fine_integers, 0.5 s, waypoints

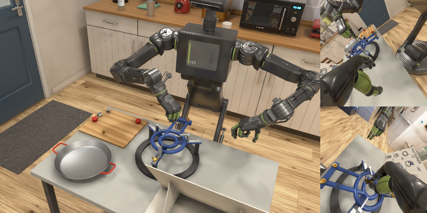R 443 -29 192, -1 0 -100, 24 97 0, 0, tips 16 39 124, 16 53 125, 6 45 66, -10 42 59, -22 41 54. L 396 299 165, -5 -1 -100, -1 100 -1, 66, tips 15 -6 124, 23 -87 125, 6 -87 125, -10 -40 66, -22 -39 60. Base. Camera 1446 280 967, -78 -29 -56, -37 93 3
44305,-2932,19189,-3747,-31085,-6,0,1560,3891,12437,1641,5303,12545,635,4454,6632,-1022,4174,5932,-2186,4088,5380,39573,29901,16541,125,-30965,105,6629,1524,-615,12435,2345,-8738,12540,636,-8750,12504,-1003,-3998,6586,-2158,-3932,5957,0,0,0

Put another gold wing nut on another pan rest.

43360,8830,16407,-4776,-30974,-105,0,1729,4905,12114,1832,4289,12171,637,4458,6370,-1014,4288,5654,-2098,4090,5266,39550,29834,16561,263,-30975,129,6706,1449,-553,12439,2383,-8783,12555,630,-8802,12515,-1008,-3993,6546,-2083,-3946,5921,0,11,-1
